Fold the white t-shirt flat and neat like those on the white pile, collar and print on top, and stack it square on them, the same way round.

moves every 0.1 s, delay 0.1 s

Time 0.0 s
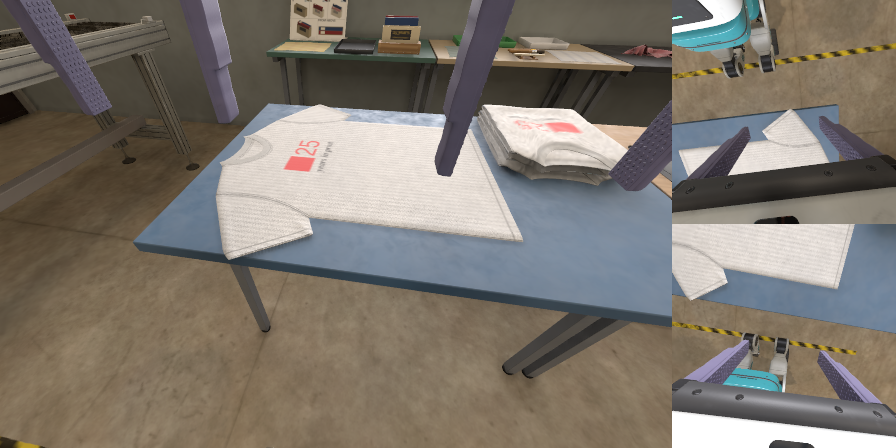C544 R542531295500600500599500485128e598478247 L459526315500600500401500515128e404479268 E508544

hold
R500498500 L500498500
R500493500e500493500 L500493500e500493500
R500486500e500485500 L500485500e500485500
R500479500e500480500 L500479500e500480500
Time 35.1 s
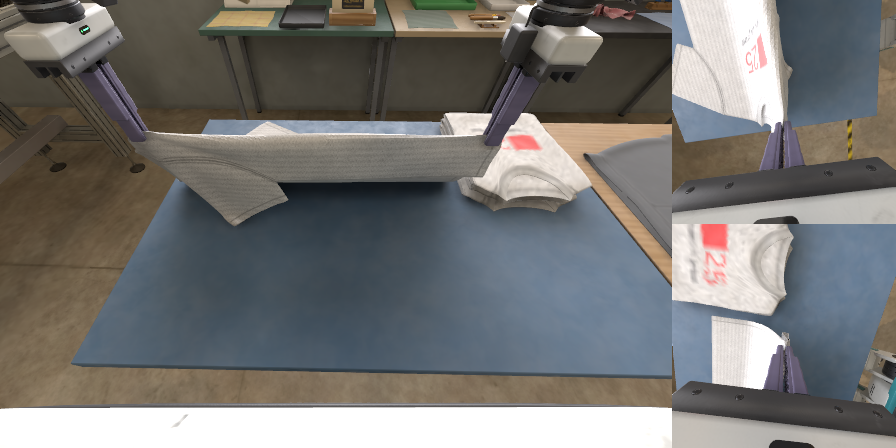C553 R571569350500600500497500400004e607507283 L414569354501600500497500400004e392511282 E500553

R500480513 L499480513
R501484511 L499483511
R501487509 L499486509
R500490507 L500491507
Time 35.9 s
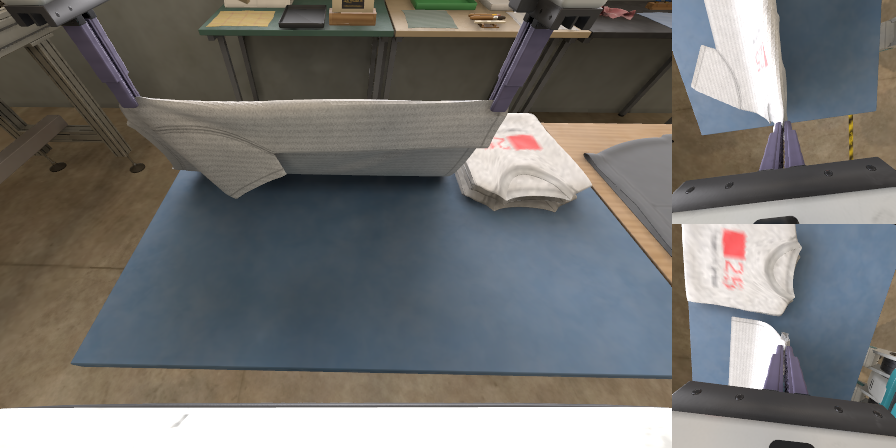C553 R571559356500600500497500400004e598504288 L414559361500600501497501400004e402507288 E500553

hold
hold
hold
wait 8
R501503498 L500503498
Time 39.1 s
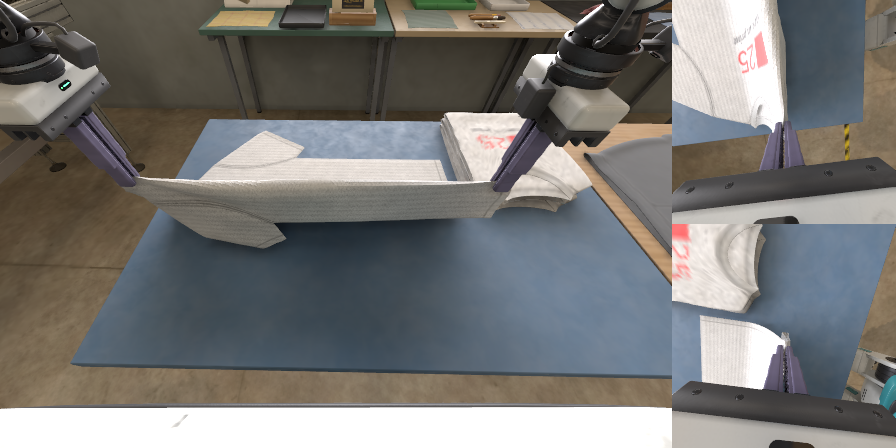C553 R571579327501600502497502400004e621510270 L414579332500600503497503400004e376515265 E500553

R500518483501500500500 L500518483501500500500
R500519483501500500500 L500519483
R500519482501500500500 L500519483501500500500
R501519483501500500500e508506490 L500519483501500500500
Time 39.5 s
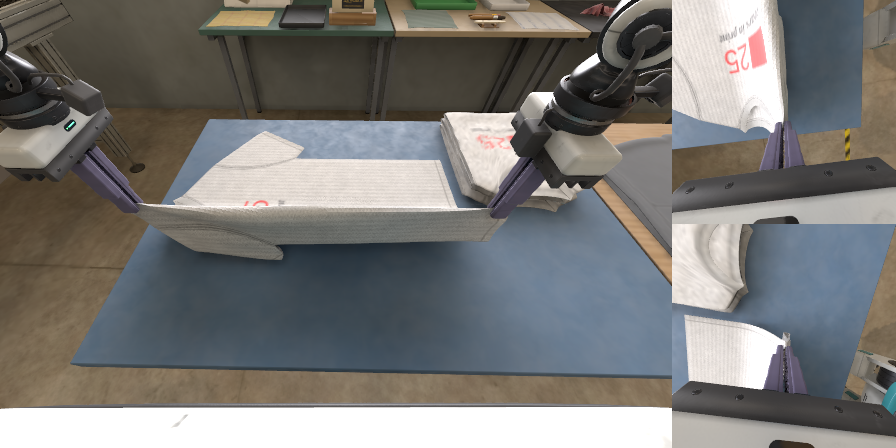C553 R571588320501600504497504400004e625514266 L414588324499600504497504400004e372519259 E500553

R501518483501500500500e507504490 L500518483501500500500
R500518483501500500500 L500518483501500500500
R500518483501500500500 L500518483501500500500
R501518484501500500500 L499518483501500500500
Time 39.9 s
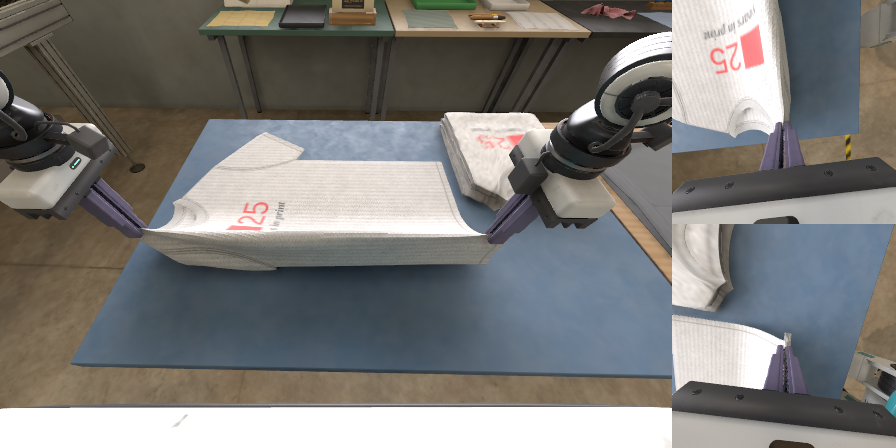C553 R571596312500600506497506400004e628517261 L414596317499600506497506400004e369523253 E500553

R500517484 L499517484501500500500
R500517484501500500500 L500517485501500500500
R500516485 L500516485501500500500
R501516486501500500500 L500516485502500500500
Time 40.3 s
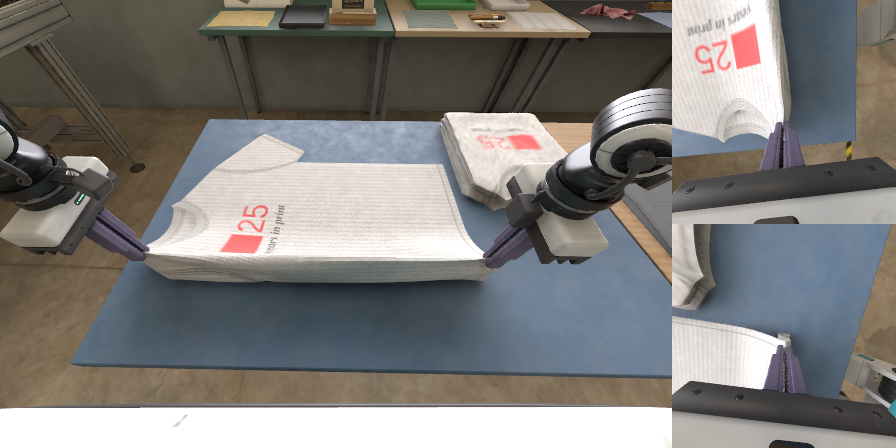C553 R571604305500600508497508400004e631521258 L414604310500600508497508400004e366528247 E500553

R501516486502500500500 L500516486
R500515487502500500500 L500515487501500500500
R500514487502500500500e505512492 L500514488502500500500
R500513488e504513493 L499513488502500500500
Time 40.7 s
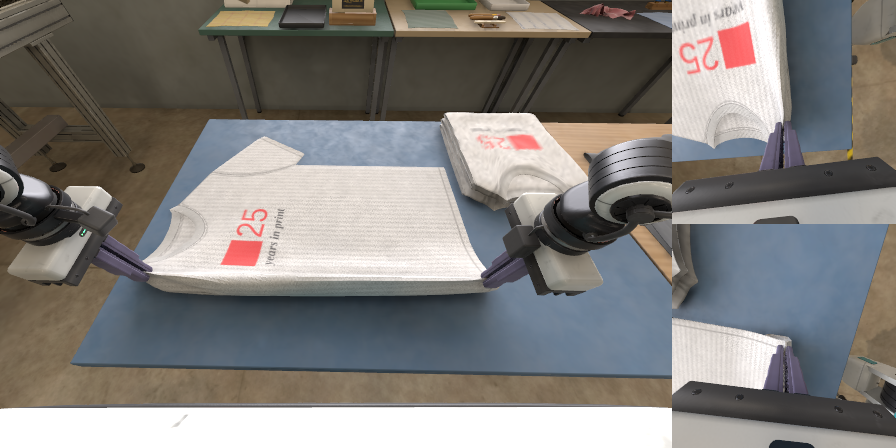C553 R571610299500599510497510401004e633525255 L414610304500599510497510401004e365532241 E500553

R501512489501500500500e504507493 L500512489
R500510489501500500500e503504494 L500510489501500500500
R500508490e502505495 L500508489
R500507489e502506495 L500507489
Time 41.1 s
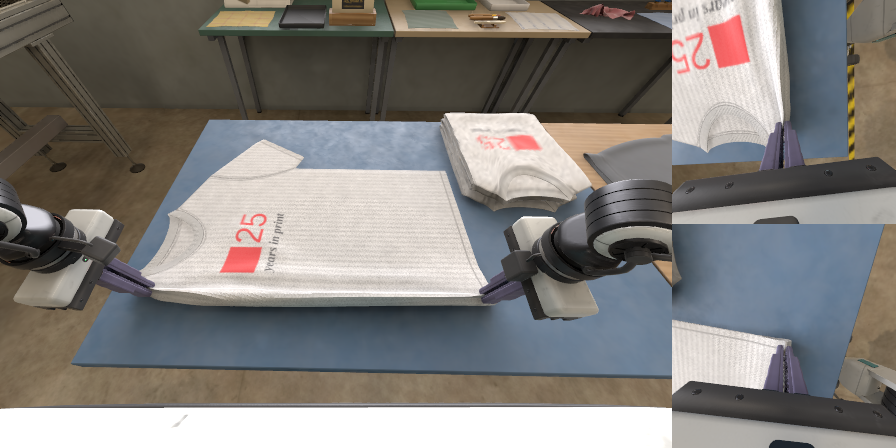C553 R571616294500599512497512401004e635529252 L414616299500599512497512401004e364535236 E500553

R500505490e503505494 L500505491
R500504491e502505495 L500504492
R501503493e502505495 L499503493
Re501504497 L499502495
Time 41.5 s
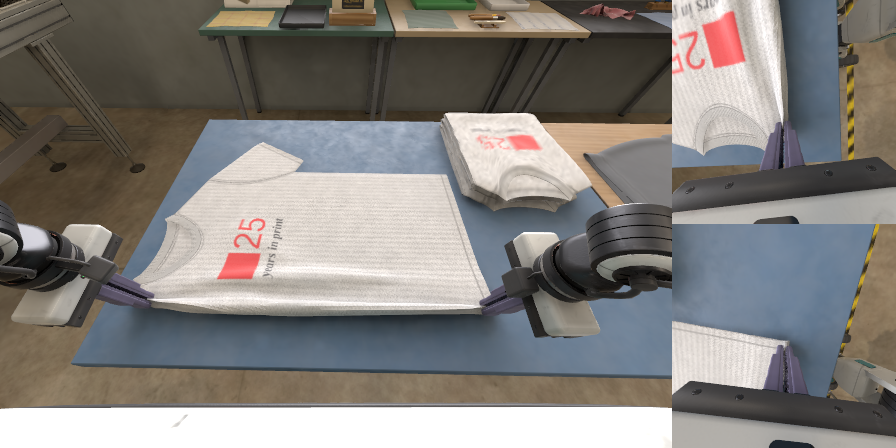C553 R571618290500599513497513401004e636531249 L414618295500599513497513401004e364536232 E500553

R500501499 L500501498
hold
hold
hold
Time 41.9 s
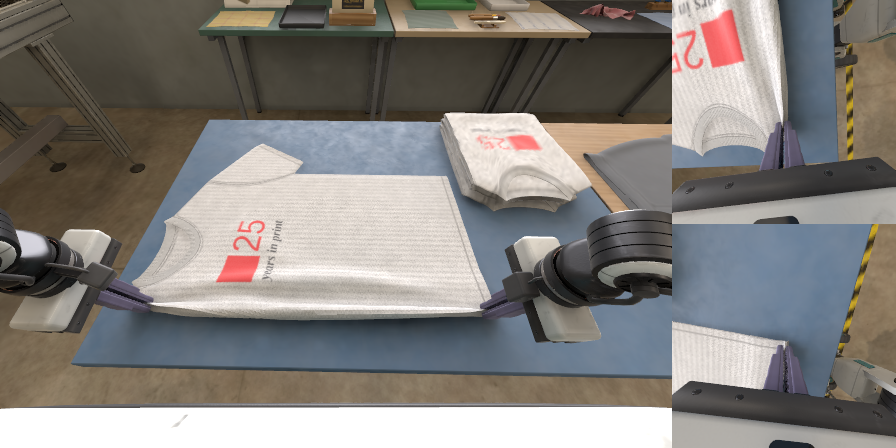C553 R571619289500599512497512401004e636532248 L414619293500599513497513401004e363537231 E500553

R499501500 L501500500
R498501500500500500522 L502501500500500500522
R498501500 L502501500
hold
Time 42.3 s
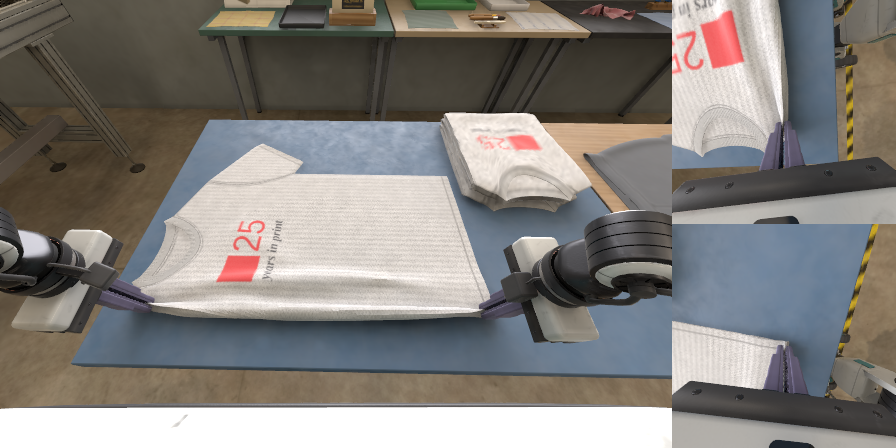C553 R570619289500599512497512401004e636532249 L414619293500599512498512401004e364537231 E500553

hold
hold
hold
hold
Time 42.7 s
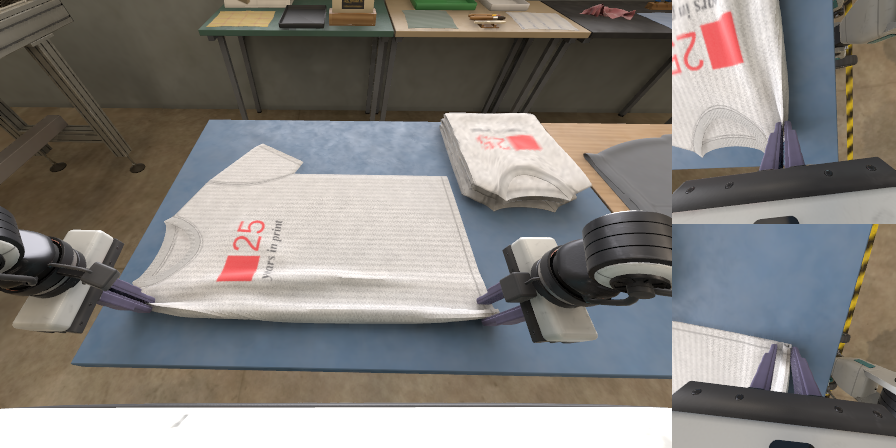C553 R570619289500599512497512401026e636532250 L414619293500599512497512401013e364536232 E500553

hold
R500499500
R500496499499500500500 L500496500499500500500
R500492499498500500503 L500492499497500500500
R500488498496500500500 L500488498496500500500
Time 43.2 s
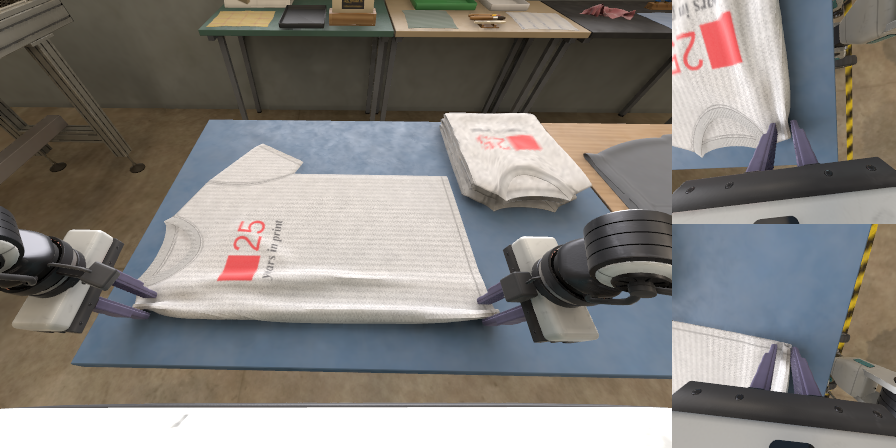C553 R570619289500599512497512401026e636532249 L414619293500599512497512401026e364536232 E500553

R500485497494500500506 L500485497494500500506
R500482498494500500500 L500482498494500500500
R500482500495500500500 L500482500495500500500
R500489500497500500500 L500488500
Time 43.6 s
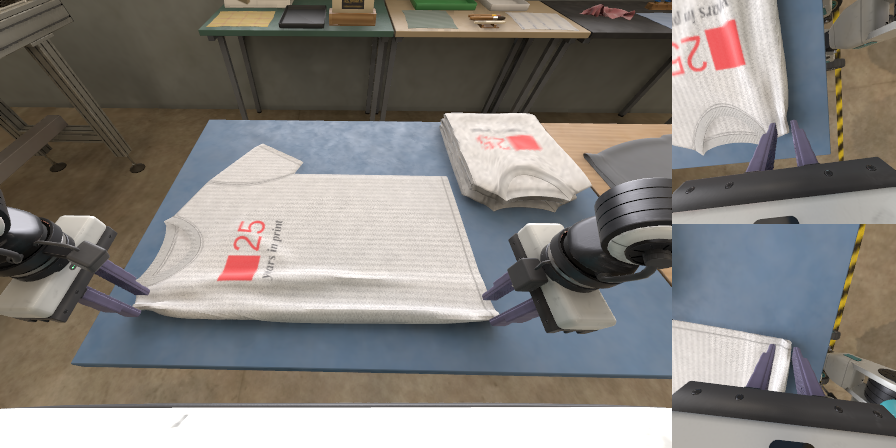C553 R570612288500600505497505400032e635530250 L414612292500600504497504400026e364535235 E500553

R500496500
hold
hold
hold
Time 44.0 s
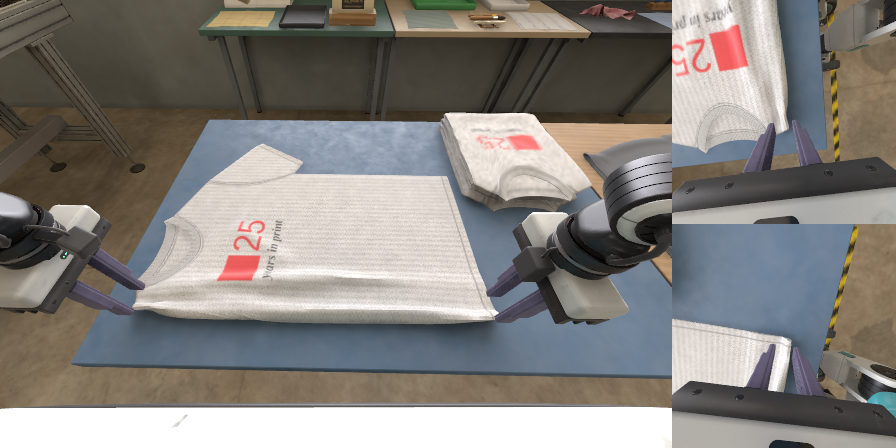C553 R570609288500600502498502400032e635529251 L414609292500600502497502400032e364534236 E500553

hold
R500498501 L500498501
R500495503500500500503 L500495503500500500503
R500493506 L500492506
R500492507499500500505 L501492507499500500505
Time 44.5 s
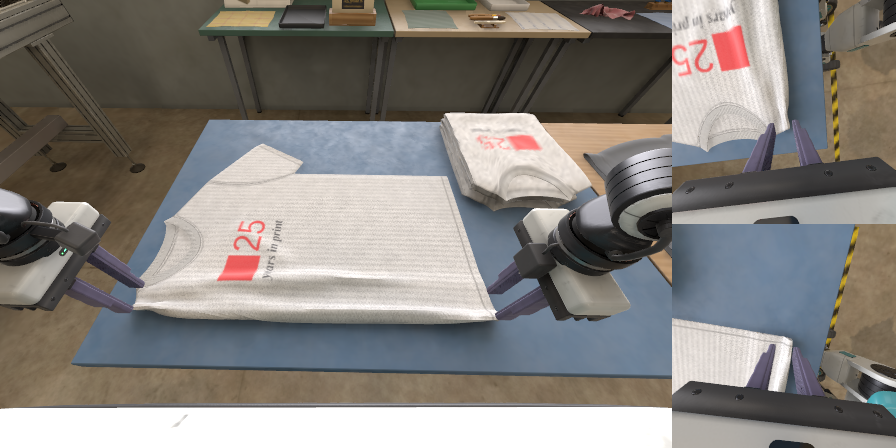C553 R570608289500600502497502400032e635529251 L414608293500600502497502400032e364534236 E500553

R500492509 L501492508
R500492512500500500507 L500492511
R500492514 L500492514
R500492517 L501492517500500500504
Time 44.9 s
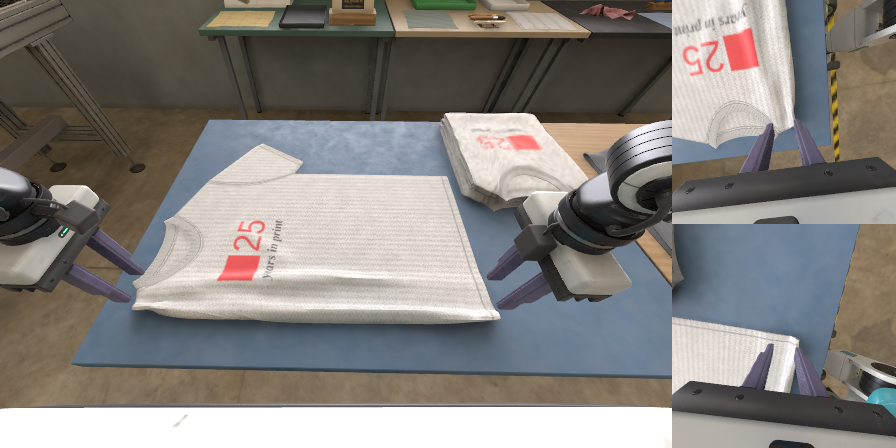C553 R570604294500600501497501400039e634527253 L414604297500600501497501400037e365532240 E500553

R500494520 L501494520
R500495523500500500505e492491514 L501495523500500500503
R500497526 L501497526
R500498529500500500500 L501498529
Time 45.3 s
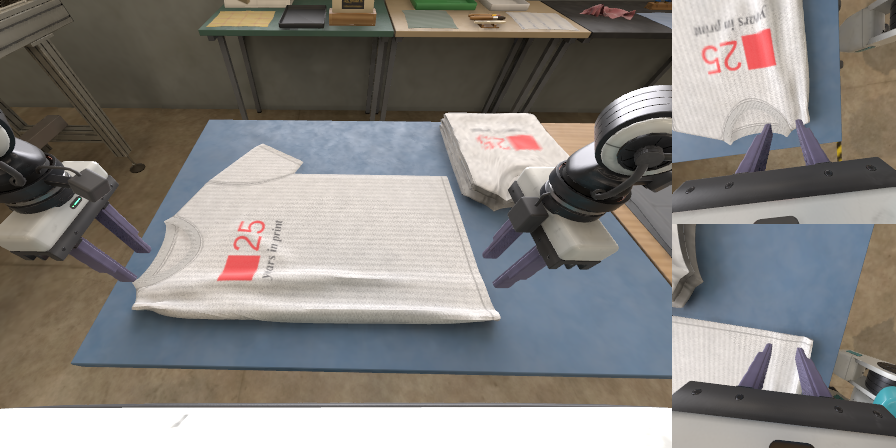C553 R570601303500600501497501400044e632525258 L415601307500600501497501400044e366528248 E500553

R500500531 L501500532
R500501534500500500505 L501501535500500500505
R499503536 L501503537
R500505538 L501505539
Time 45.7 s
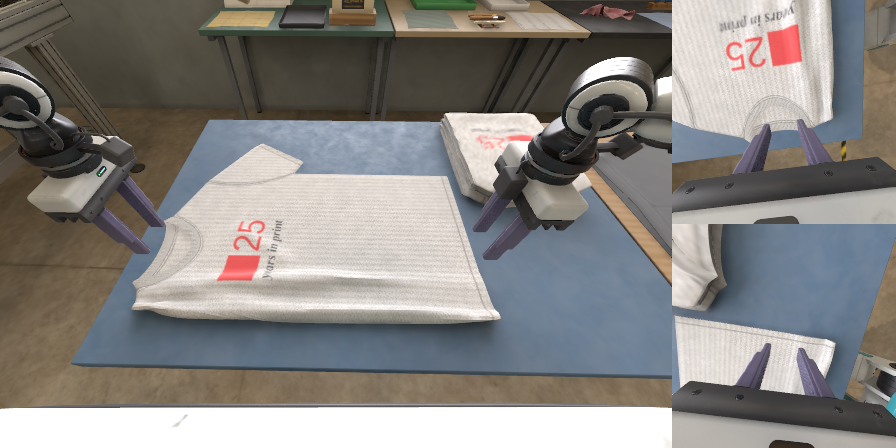C553 R570602317500600500497500400049e627523266 L415601321500600500498500400049e371525259 E500553

R500506539e482498523 L501506540
R500507540501500500504 L501507540501500500504
R500507539 L501508539
R500508538 L501508539
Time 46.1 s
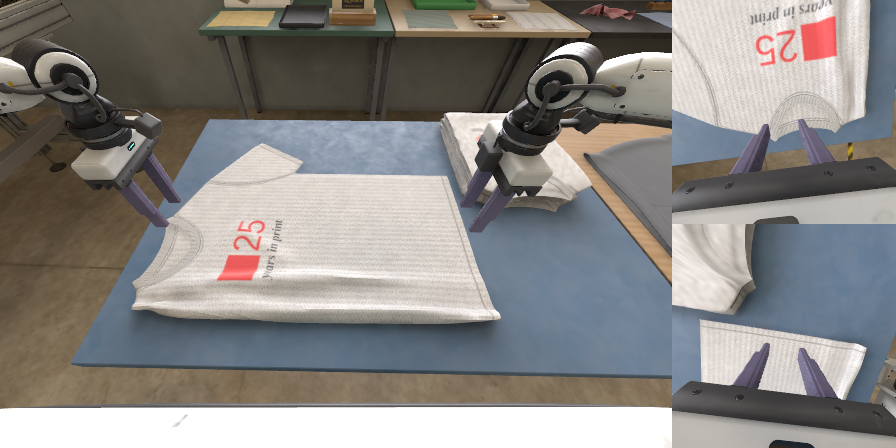C553 R570604334500600500497500400053e619522277 L416604338500600500498500400053e379524272 E500553

R500509536 L501508537
R500508533 L500508534
R500507528 L500507529
R500506523500500500503 L501506524500500500503
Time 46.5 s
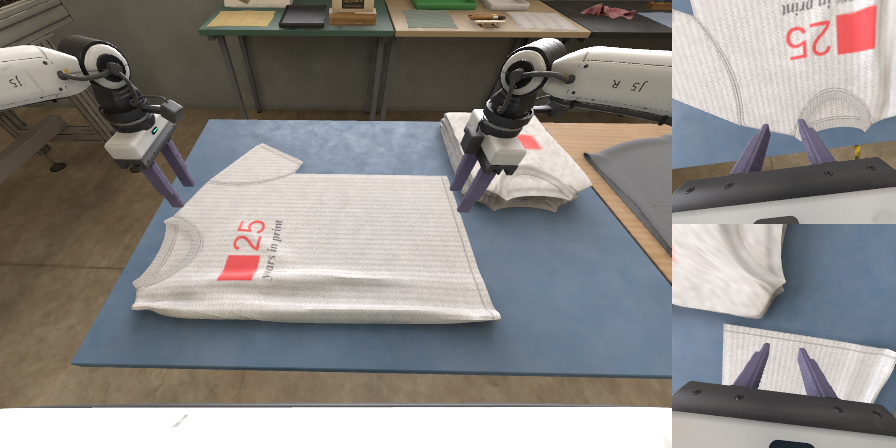C553 R570608349500600500497500400053e611525286 L417608354500600500498500400053e389527284 E500553

R500504514 L500504514
L499501505501500501500
hold
hold
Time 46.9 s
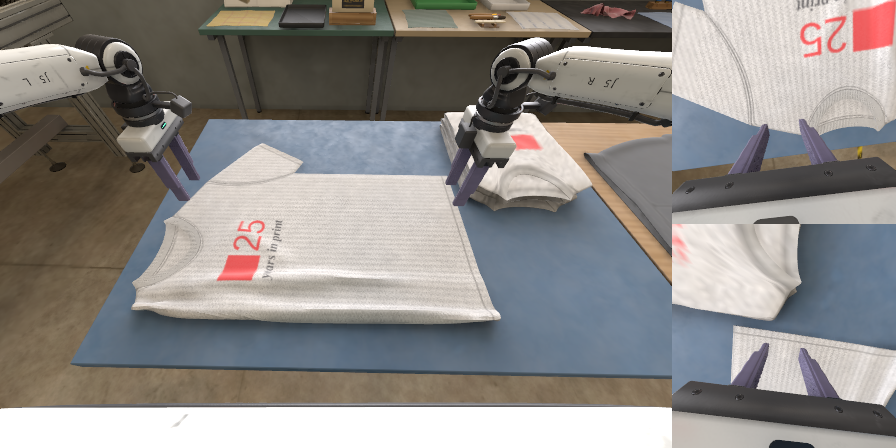C553 R570609354500600499497499400056e606527289 L417609359500600500497500400056e394529289 E500553

hold
hold
hold
R500503499 L500503499e501497501
R500507499 L500507498
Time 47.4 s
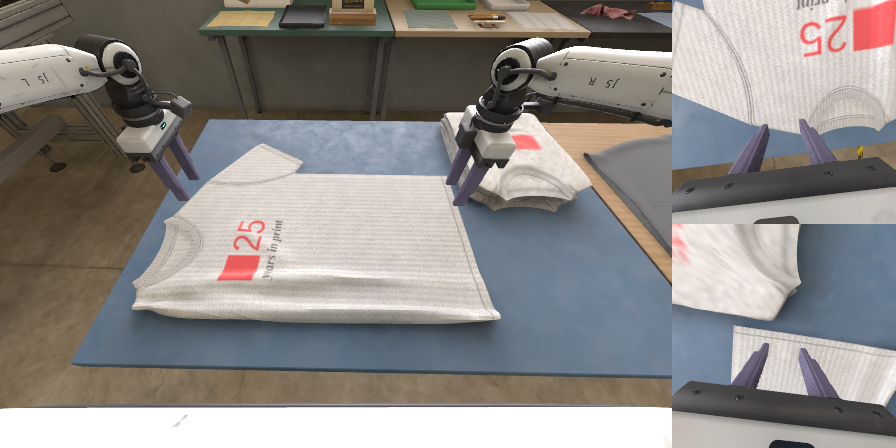C553 R570609354500600500497500400056e606527289 L417609359500600500498500400056e394528288 E500553

R500512498 L501512498
R499515498 L500516497
R499517497 L500517496
R499516497501500499500 L501516496
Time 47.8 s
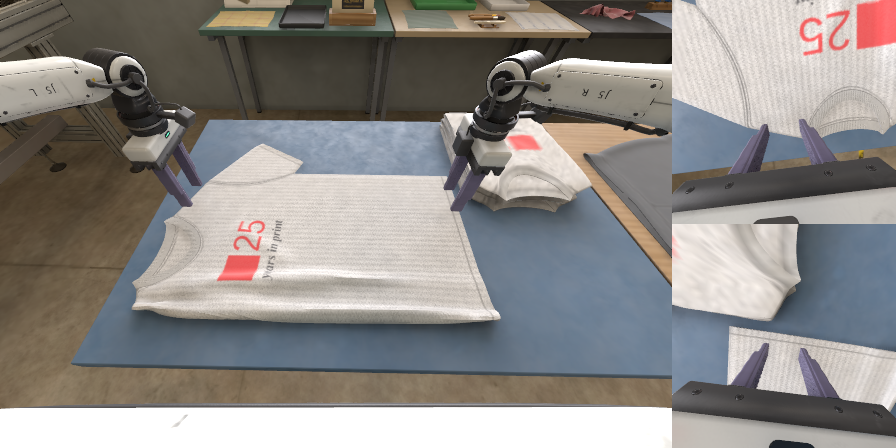C553 R570614353500600500497500400056e606529289 L417614358500600500498500400056e394529288 E500553

R500513497 L501512497
R500509498 L500509499
R500504500 L500504499500501499500
hold
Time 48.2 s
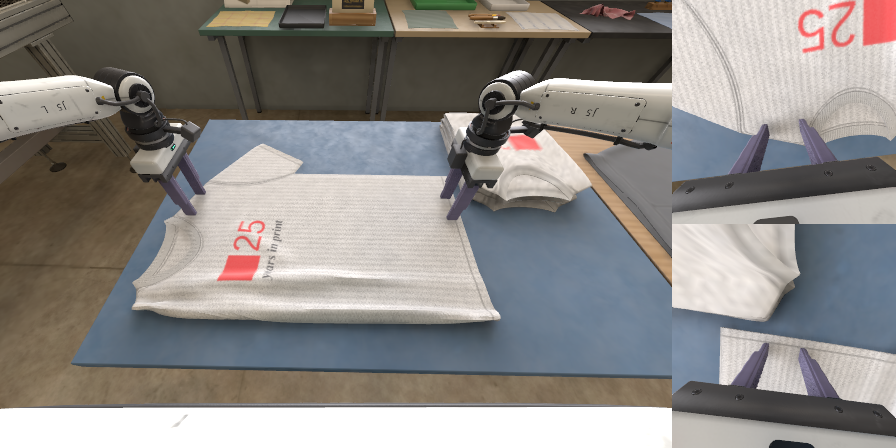C553 R570620352501600500497500400056e606532289 L417620357500600500498500400056e393532288 E500553

L500500500500500500500
hold
hold
R500502500 L500502500
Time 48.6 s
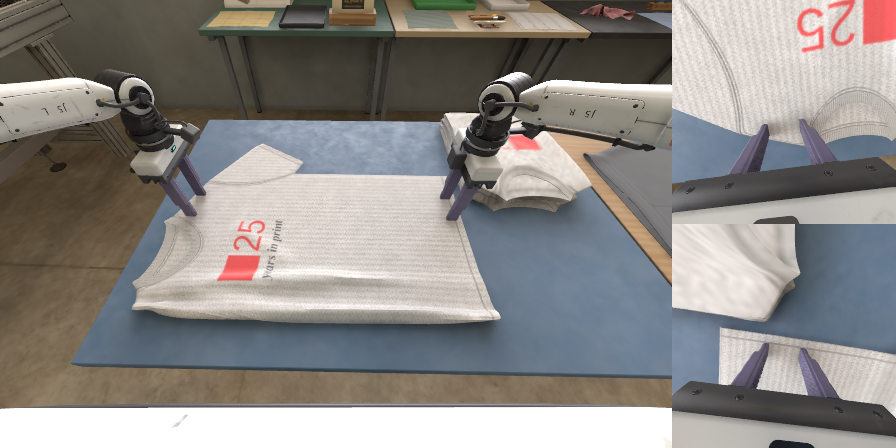C553 R570620352501600501497501400056e606532290 L417620357500600500497500400056e393532288 E500553

R500504500 L500504500
R500505500 L500504500
R500504500 L500504500500500500497
R500503500500500500497 L500503500
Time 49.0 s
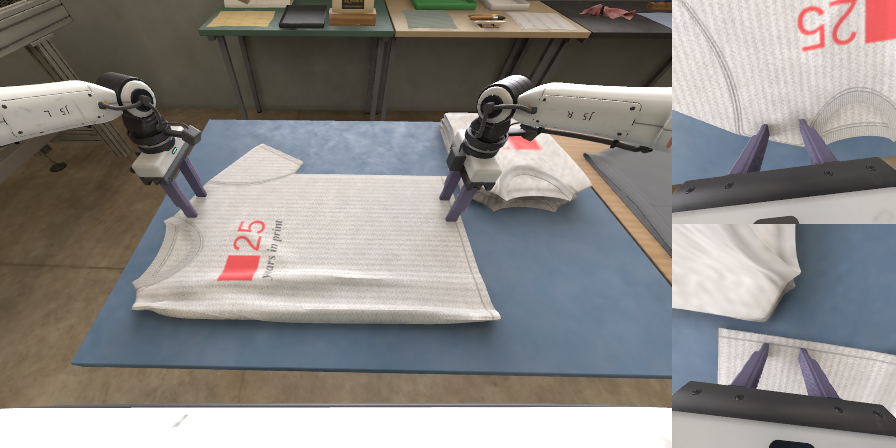C553 R570621352501600501497501400056e606532290 L417621356500600500497500400056e393533288 E500553

R500503500500500500496
R500502500500500500509 L500503500500500500496
L500503500500500500509
hold
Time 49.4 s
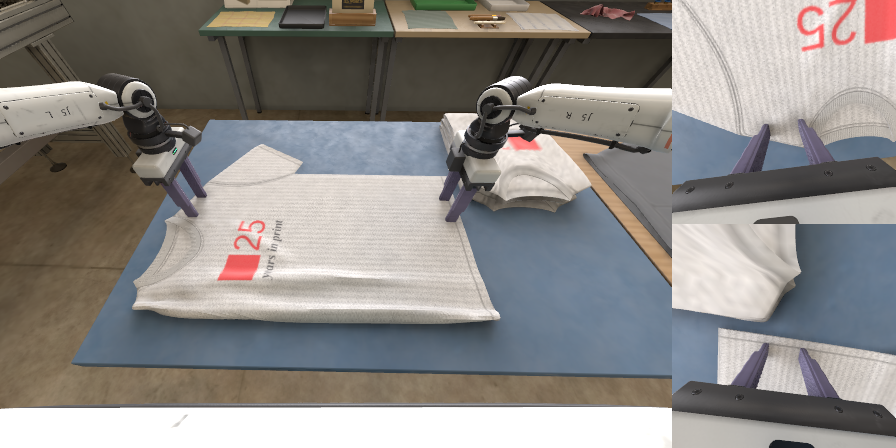C553 R570621352501600501497501400055e606532290 L417621357500600500497500400052e394533289 E500553

hold
hold
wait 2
R500503499500500500497 L500503499500500500497
R500503498500500500493 L500503498500500500493
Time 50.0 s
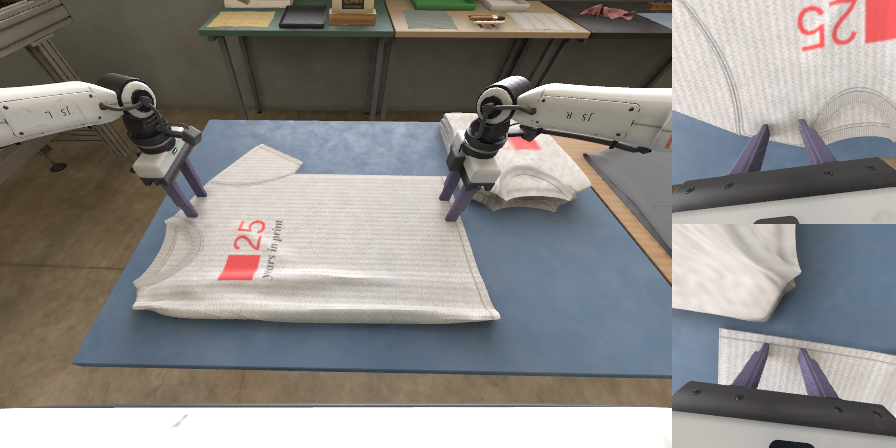C553 R570621352501600501497501400055e606532290 L417621357500600500497500400055e394533289 E500553

R500503497 L500503497
R500503497500500500490 L500503497500500500490
R500503497
R500503498499500500495 L499503498499500500497
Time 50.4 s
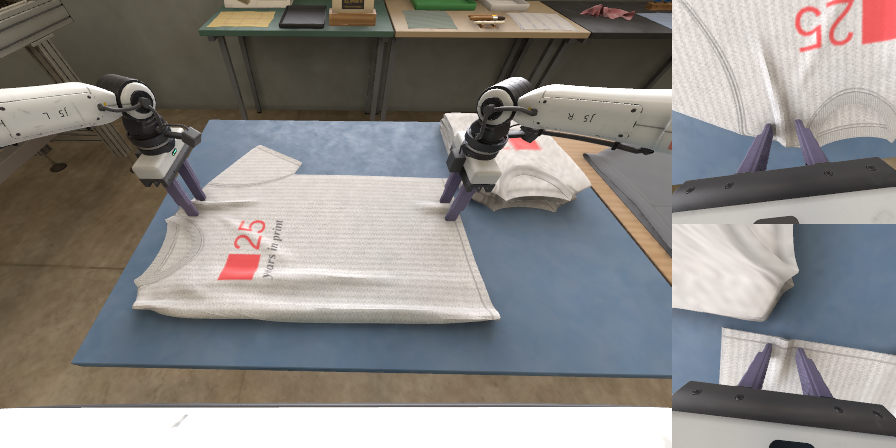C553 R570621352501600501497501400045e607532289 L417621356500600501497501400042e393533288 E500553

R500503497 L499503497
R500503497500500500496 L500503497500500500496
L500503496
R501503497500500500496 L499503497500500500496
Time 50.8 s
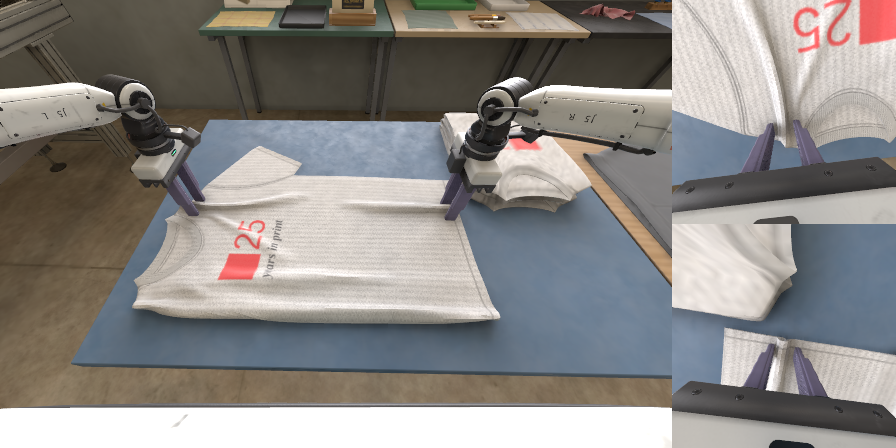C553 R570621351500600501498501400036e607532289 L417621355500600500497500400035e392532287 E500553

R501503497 L499503497
R500503497499500500496e500496499 L499503497499500500496
R500503497e500496499 L499503497
R500503497500500500496e502501499 L499503497500500500496
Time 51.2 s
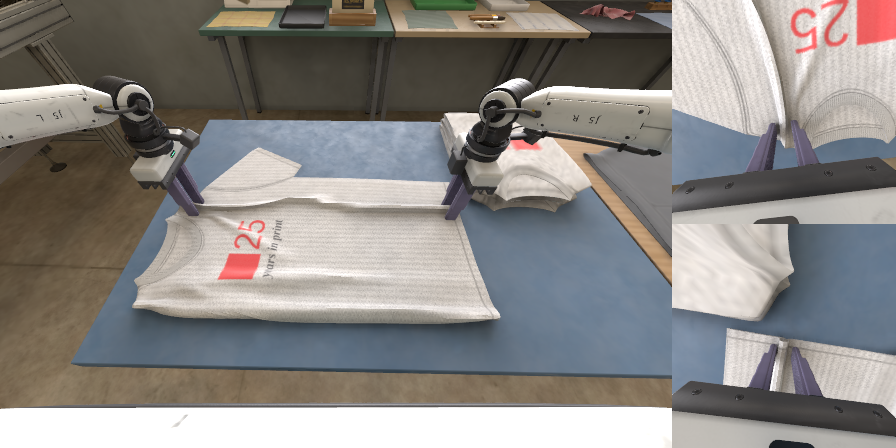C553 R570621350500600501497501400028e608531289 L417621354501600500497500400027e391532287 E500553

R500503496e502500499 L499503497
R500503496499500500496e502500498 L499503497499500501496
R500503497 L499503497
R501503498500500500496 L499503497500500500497
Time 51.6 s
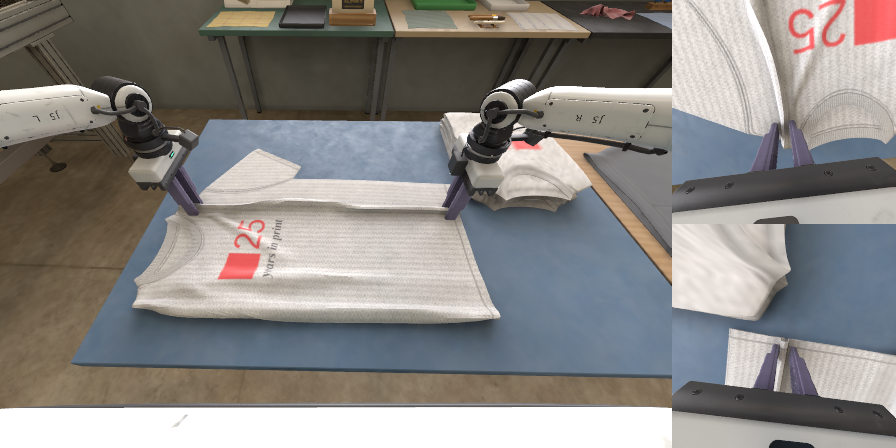C553 R570621349500600501498501400020e608531288 L417621354500600500497500400019e391532286 E500553

R501503497 L499503496
R501503496499500500496 L499503497499500500496
L499503497
R500503497499500500497 L499503497500500500497
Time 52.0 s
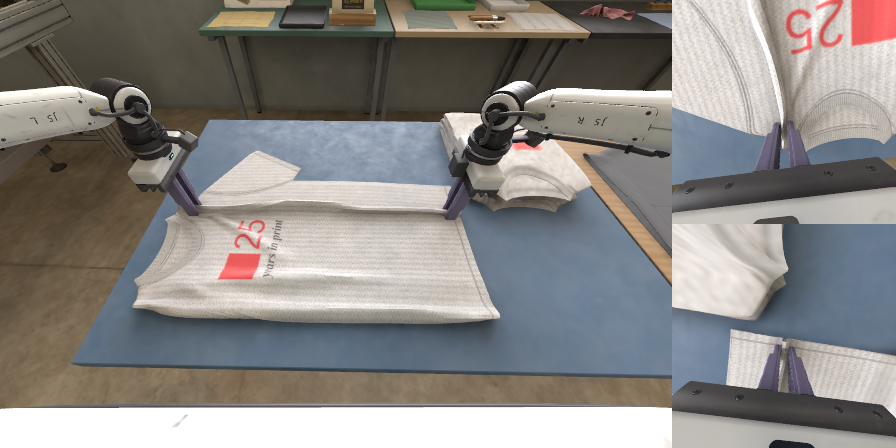C553 R570621348500600501498501400013e609531288 L417621353500600500497500400012e390532286 E500553

L499503496
R501503497500500499497 L499503497499500500497
R501503496 L499503497
L499503497
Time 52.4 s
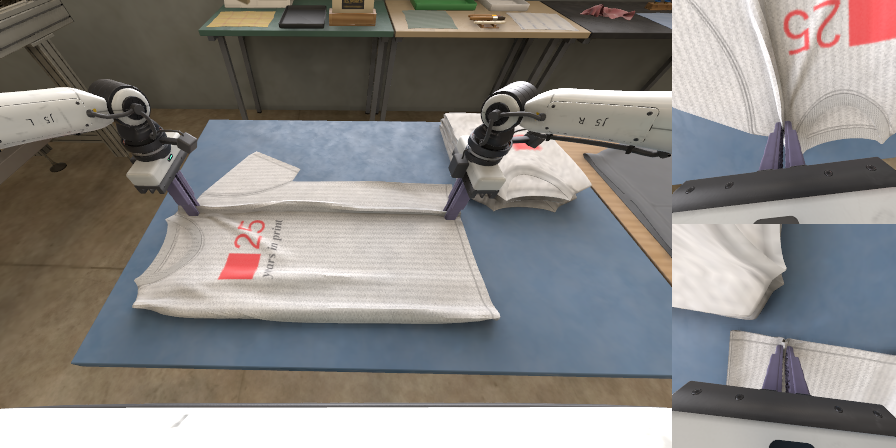C553 R570621347500600501498501400006e609531287 L417621352501600500497500400005e389532285 E500553

hold
R500503498
hold
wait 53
R501499498 L499499498
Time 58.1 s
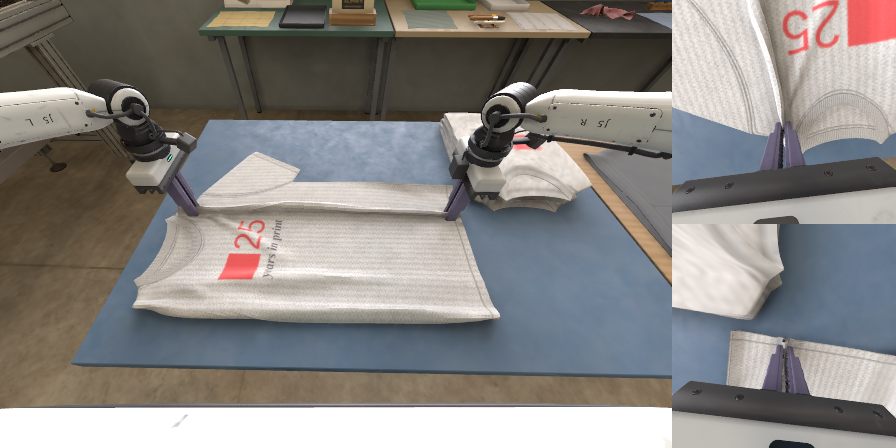C553 R570621347500600501498501400006e610531287 L417621351501600500497500400005e389532285 E500553

R501495497 L499495497
R500489497 L499489497
R500484495 L499484495
R501481492 L499482492
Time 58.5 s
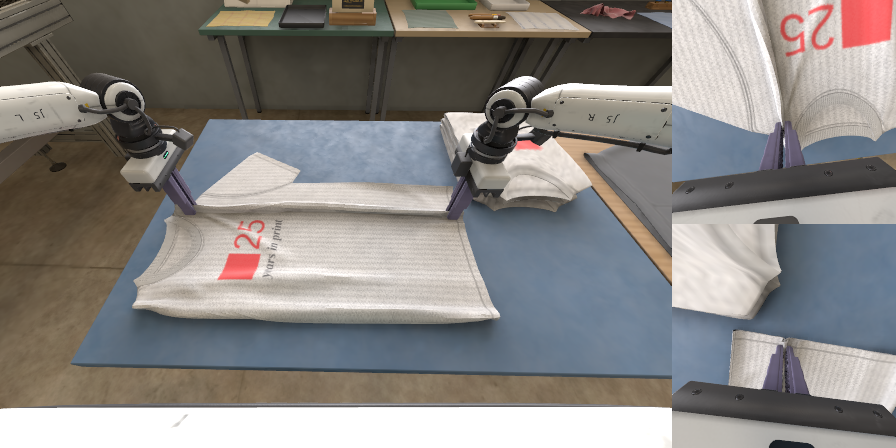C553 R570618345501600501498501400005e611529286 L417618350501600500497500400005e388531284 E500553

R501481489 L500480489
R500480486 L499479486
R501479484 L499479484
R501479484 L499479484
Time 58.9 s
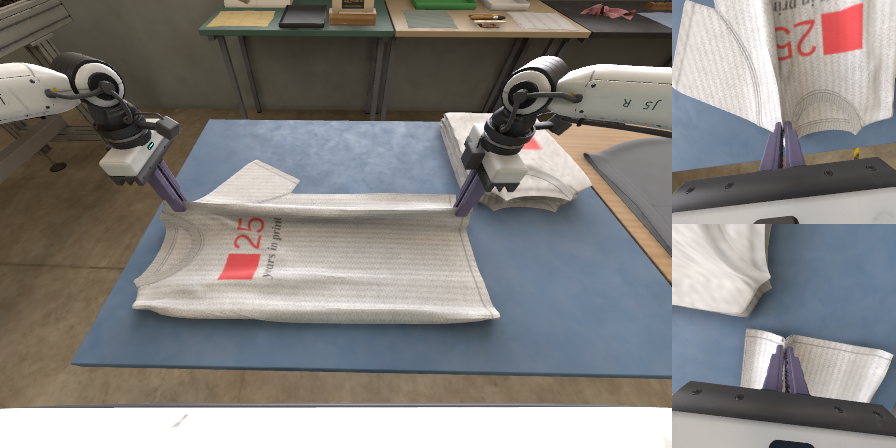C553 R570609340501600501498501400005e614526282 L416609345501600500497500400005e384527279 E500553

R501479484 L499480484e492489488
R501481485 L499481485
R501482485 L500481486
R500484487 L499484487
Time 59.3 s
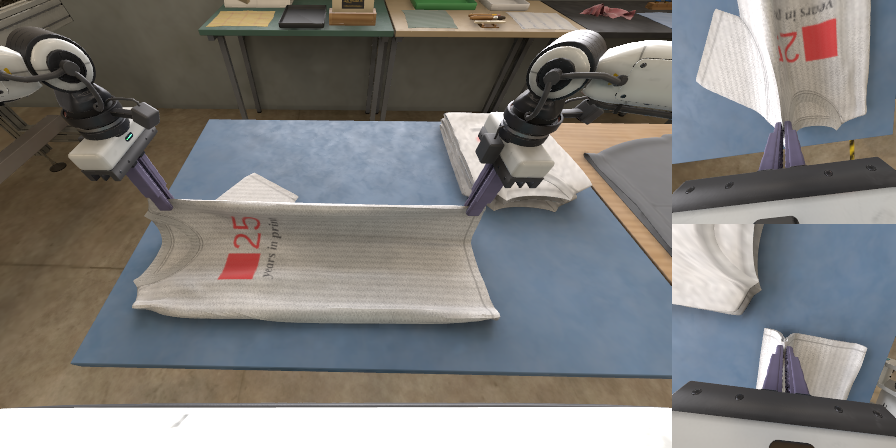C553 R570600333501600501498501400005e619522277 L416600338501600500497500400005e380523273 E500553

R501486488 L499486488
R501489491 L499489491
R500493493e502494496 L500492494
R500497497 L500497496
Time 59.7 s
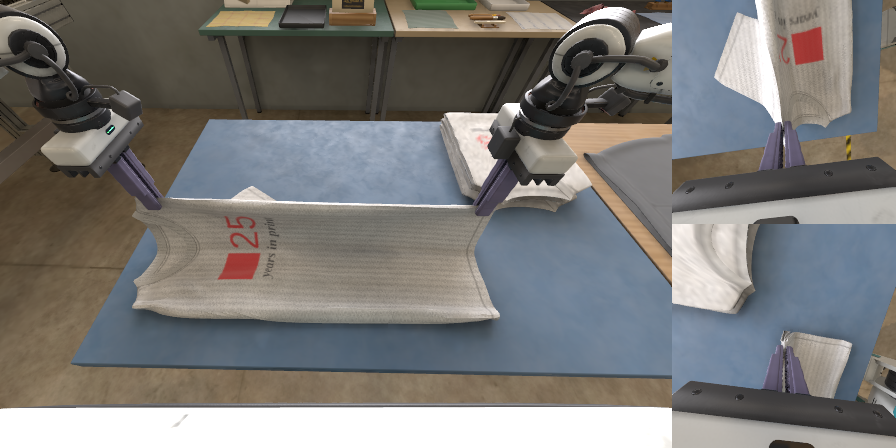C553 R571594329501600501498501400005e621520274 L416594333501600500497500400005e377521269 E500553

R500499499
hold
hold
hold
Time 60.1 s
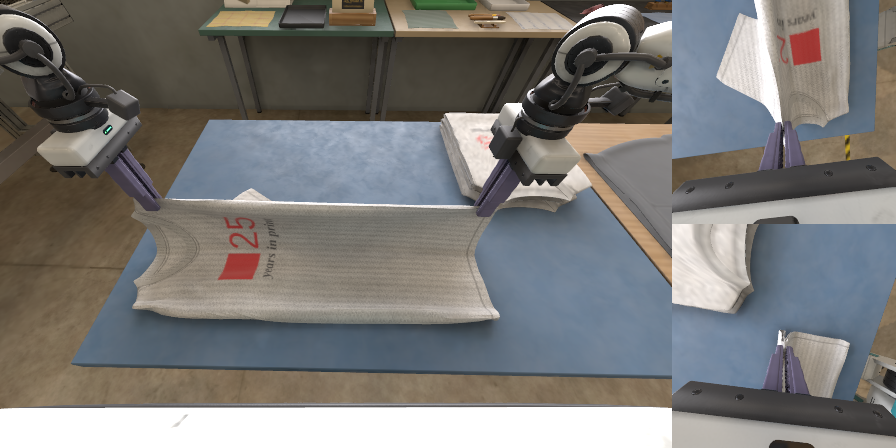C553 R571594328501600501498501400005e621519273 L416594333501600500497500400005e377521268 E500553

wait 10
R501498498 L500498498
R501495496 L500495496
R500492493 L499492493
R500490491 L499490491
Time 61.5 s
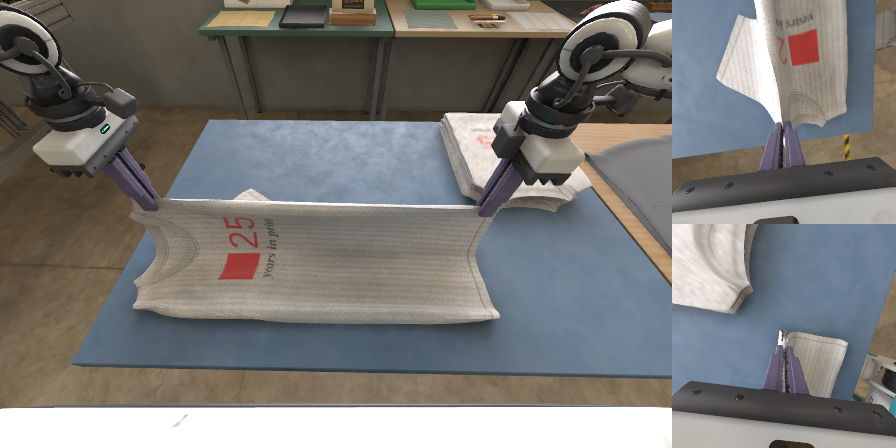C553 R571593327501600501498501400005e622519272 L416593331501600500497500400005e377521268 E500553

R500488488 L500488488
R500486486 L500486486500500501500
R501484484 L500483484
R501483482 L499482482
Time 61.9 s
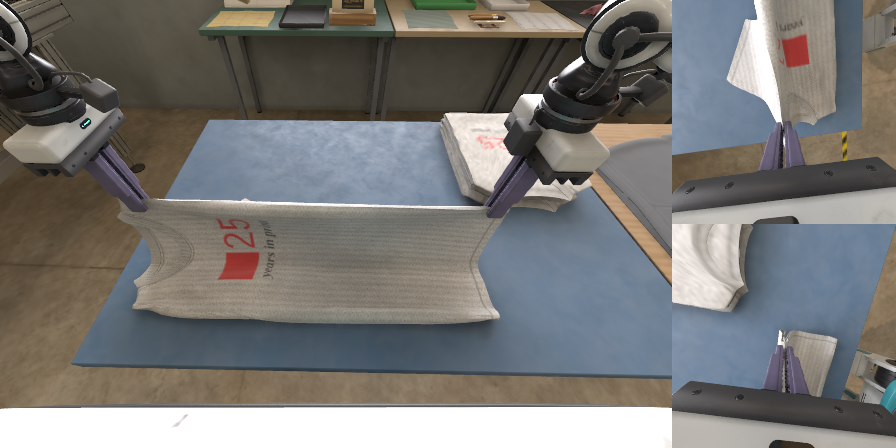C553 R571587322501600501498501400005e624518269 L416587326500600500497500400005e374520264 E500553

R500481480 L499481481
R500481480 L500481480
R500480479 L500481479
R501480478 L500480478
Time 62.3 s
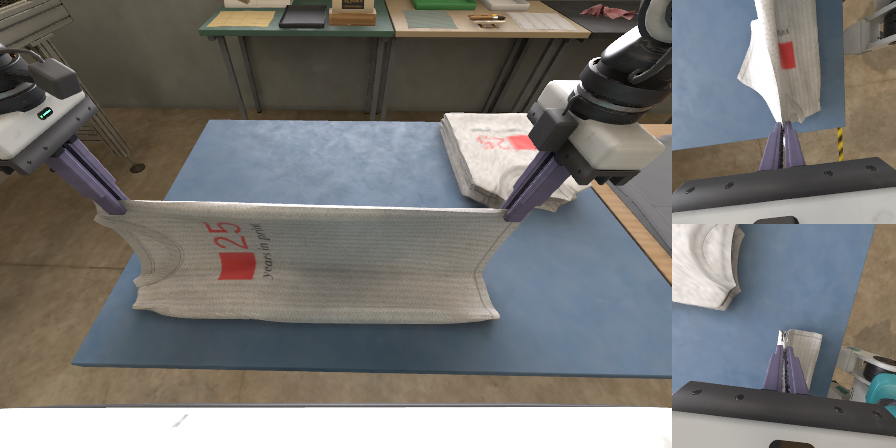C553 R571579313500600501498501400005e627516264 L416579318500600501497501400005e372520258 E500553

R500480477 L500480477
R500481477 L500481477
R500482477499500500500e504495488 L500482477
R501483477e504495487 L499482478
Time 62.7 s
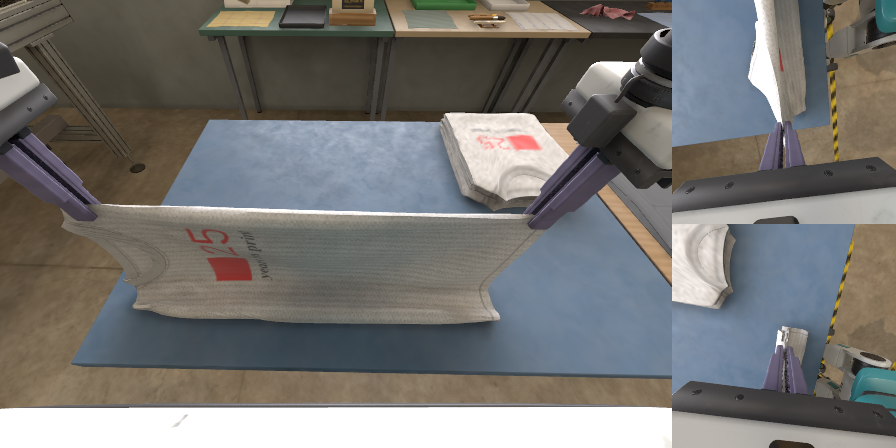C553 R570570303500600501498501400005e629515258 L415570308500600501497501400005e369520252 E500553

R500483478 L499483479
R500484480 L500484480
R500486482 L500486481
R500487483 L500487483
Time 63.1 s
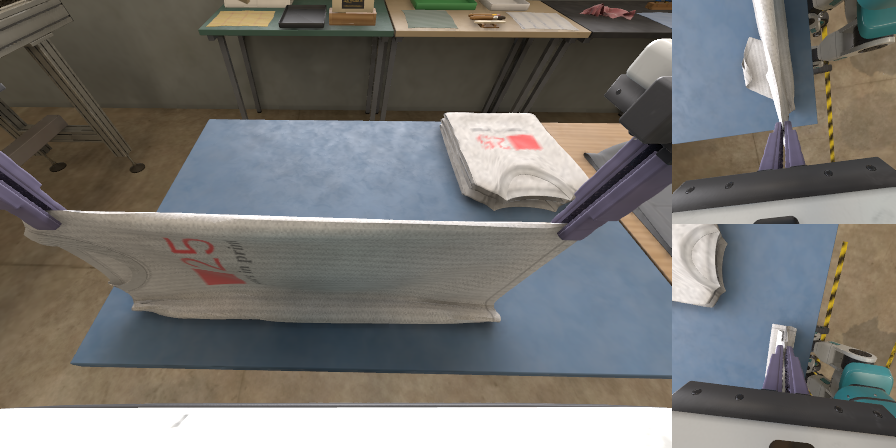C553 R571563294500600501498501400005e631513253 L415563299500600501497501400005e367521247 E500553

R501489485 L500489486
R500491488 L500491488
R500494491 L500494491e499498495
R500496494 L499496494e499497495
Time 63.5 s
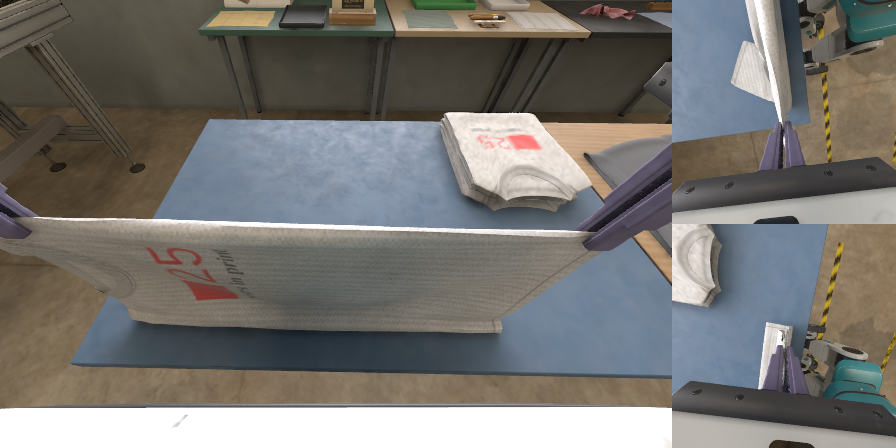C553 R570559288500600501498501400005e632513251 L415558293500600500497500400005e367521244 E500553

R500498497 L500498497
L500499499
hold
hold
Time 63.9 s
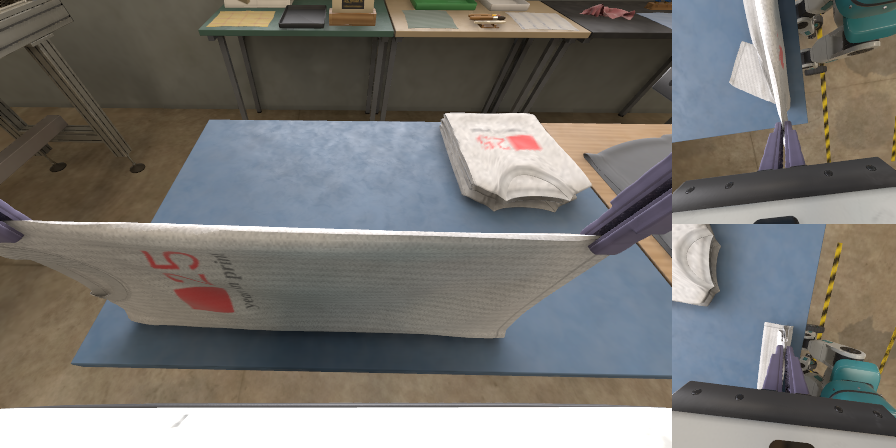C553 R570558287500600500498500400005e632513250 L415558291500600500497500400005e366521243 E500553

hold
hold
hold
hold
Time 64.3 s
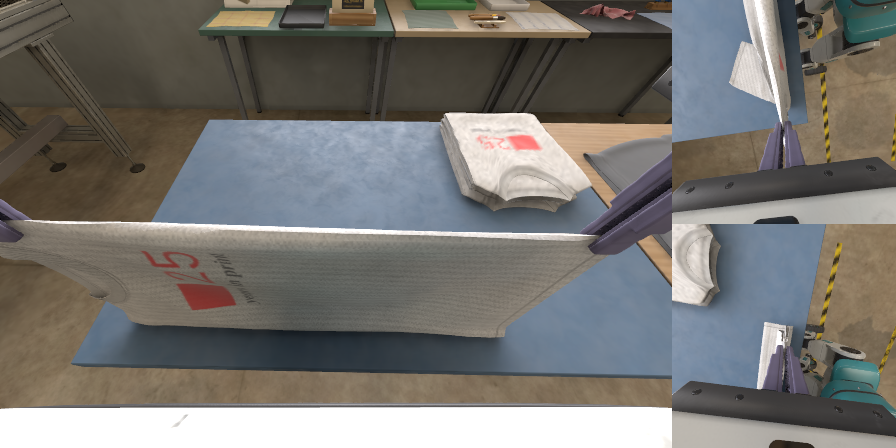C553 R570558287500600500498500400005e632513250 L415558291500600500497500400005e366521243 E500553

hold
hold
hold
hold
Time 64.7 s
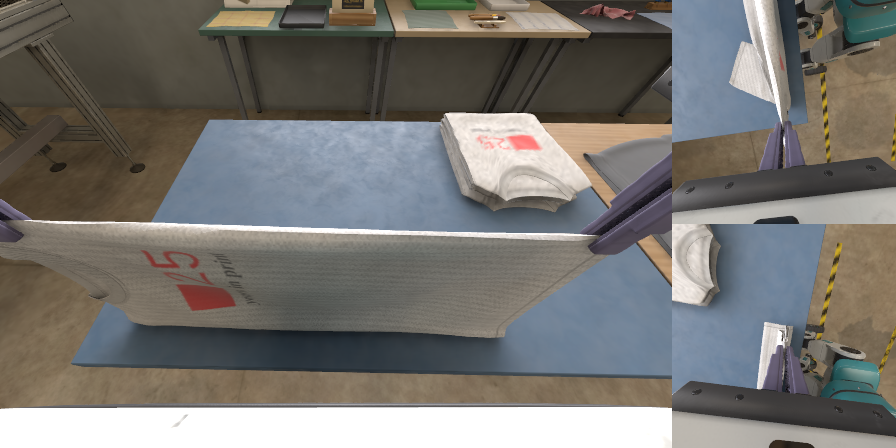C553 R570558287500600500498500400005e632513250 L415558291500600500497500400005e366521243 E500553

hold
hold
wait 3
R501503501 L500503501
R501506502 L500506502
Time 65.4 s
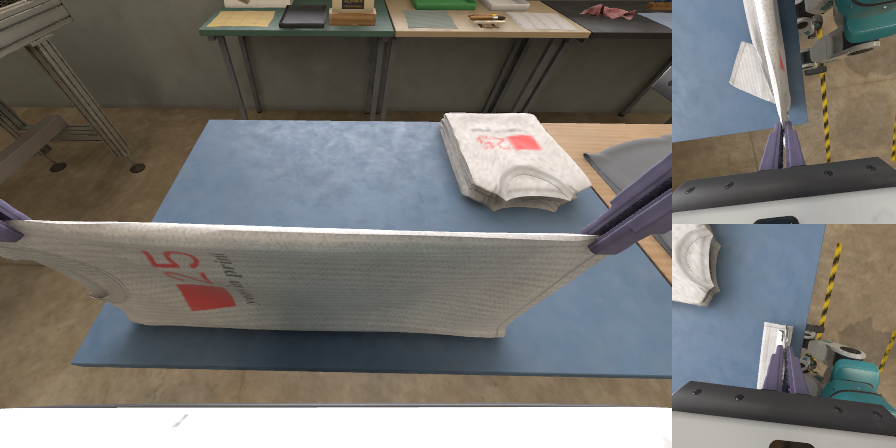C553 R570558287500600500498500400005e632513250 L415558291500600500497500400005e366521243 E500553

R500508503 L500508503
R500508504 L500508504
R500507506 L500508505
R500507507 L499507507
